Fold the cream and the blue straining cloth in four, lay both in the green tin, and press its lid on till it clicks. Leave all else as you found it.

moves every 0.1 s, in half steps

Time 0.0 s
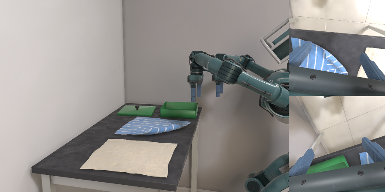C511 R614587684501600500461500408110e667542736 L569579622500600500460500408110e589535551

hold
B501501500
B503504502
B506508504
B509513506
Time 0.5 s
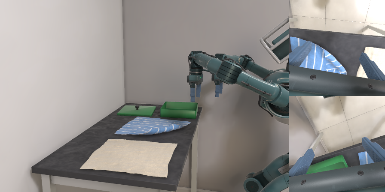C511 R612587683501600500461500408110e664542735 L567578621500600500461500408110e588535549

B512517507
B514521508
B517524510
B519527512
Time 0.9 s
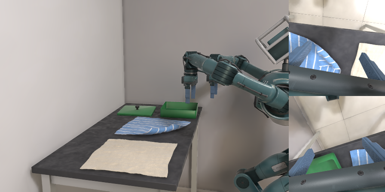C511 R602587676501600500463500407110e653542729 L559578613500600500463500407110e581535542

B522530513
B523533514
B525536515
B526537516
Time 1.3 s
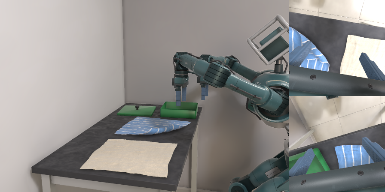C511 R586587663501600500467500406110e635542719 L545579598500600500467500406110e570535528

B528539517
B528540517
B528541517
B528540517
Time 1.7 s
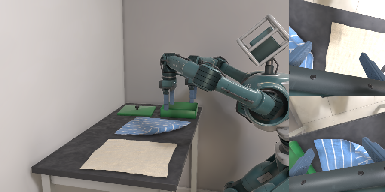C511 R566587647501600500472500404110e613542705 L529579580500600500472500404110e558535512

B528540517
B528539517
B527538517
B526536516
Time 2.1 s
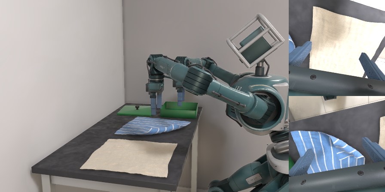C511 R548587630501600500476501403110e591542690 L514579562500600500476500403110e546535494

B524535515
B522532513
B520529512
B518526511
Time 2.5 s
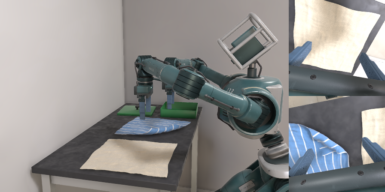C511 R534587615501600500480501402110e574542677 L502579545500600500480500402110e537535480

B516522510
B514519508
B511515506
B508511505
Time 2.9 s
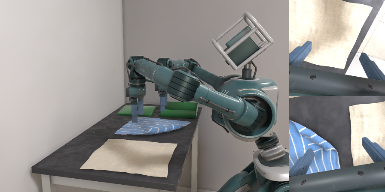C511 R525587606501600500483501401110e564542669 L495579535500600500483500402110e532535471

B504506503
hold
hold
hold
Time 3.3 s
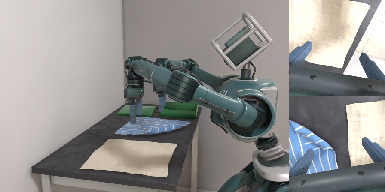C511 R523587604501600500483500401110e562542667 L494579534500600500483500401110e531535469

hold
R498500499500502500460 L500500500500498500460
R496502499500508500460 L497502497500492500460
R491504497500518500460 L494506494500484500460
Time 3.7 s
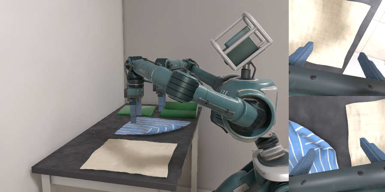C511 R523587604501600500481500402097e562542667 L494579533500600500485500401099e531535469

R481506493500532500460 L489514490500470500460
R474508489500546500460 L484518484500458500460
R469512487500556500463 L481520481500448500461
R466512488500562500500 L479522480500442500500
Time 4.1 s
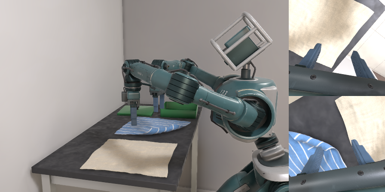C511 R518588602501600500452501412061e559541664 L491582530500600500513500401065e531536467

R464512487500566500500e485490478 L479524480500440500500e503502492
R462512487499566502500 L479524480500440500500e505500493
R463512485499566502500 L480522478500442500500e503502492
R465512485500566500500 L479524480500442500500e500506494
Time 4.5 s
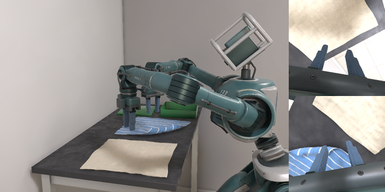C511 R511591600500600500417500444042e556540659 L487587526500600500554500416042e531537466

R464512487500566500500 L478524479500440500500e503504492
R464512487499564502500 L478524479500440500500
R463514485499566502500 L479522480500440500500
R465512485500564500500 L479524480500442500500
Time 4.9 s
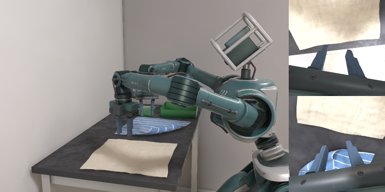C511 R503593597500600500401500488042e552539653 L482592522500600500584500446042e531538465

R467512486500560500500 L481522481500446500500
R470510489500552500500 L484518484499452502500
R483506494500532500500 L491510490499470502500
hold
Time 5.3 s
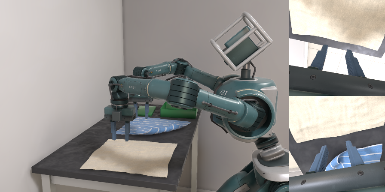C511 R497596595501600500403501523042e549540648 L479595519500600500597500476042e531540464

L500500500
hold
hold
hold
R500514500 L502514501
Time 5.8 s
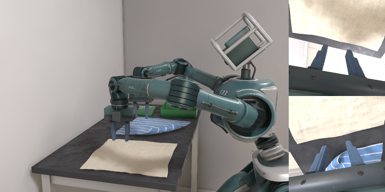C511 R497596595500600500403500524042e549539649 L479596519500600500597500476042e531540464

R498530499 L502530501e498504499
R498558499500498500500 L502558501500498500500e494516498
R496578499 L504578501e491528497
R496592499500498500500 L504594499500498500500e488536498
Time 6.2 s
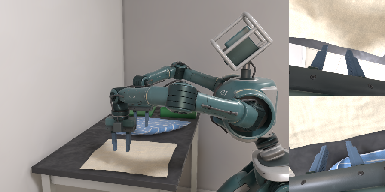C511 R497609595500600501403500523042e547544649 L480609519500600500597500477042e530543464

R496594499500498500500 L504594499500498500500e490532499
R498580499 L504580501
R500566500499498502500 L504564501500498500500
R500546500 L502544501
